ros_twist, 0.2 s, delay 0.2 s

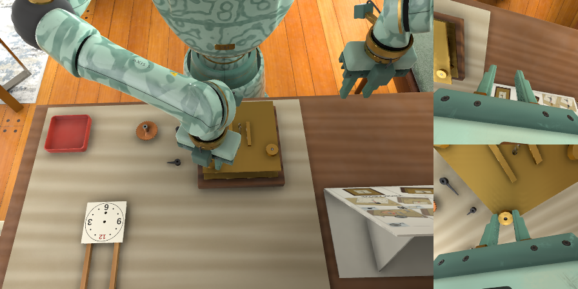R 560 -41 98, 0 0 -100, 38 92 0, 26. L 446 262 175, 0 0 -100, 0 100 0, 36. Base. Camera 818 -17 706, -44 -2 -90, 2 100 -3

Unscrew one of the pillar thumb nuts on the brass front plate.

right_twist: {linear: {x: 0.000, y: 0.002, z: 0.000}, angular: {x: 0.03, y: -0.02, z: 0.69}}
right_gripper: {position: 0.000}
left_twist: {linear: {x: 0.000, y: 0.000, z: 0.000}, angular: {x: 0.00, y: 0.00, z: 0.00}}
left_gripper: {position: 0.036}
cmd_vel: {linear: {x: 0.000, y: 0.000}, angular: {z: 0.00}}
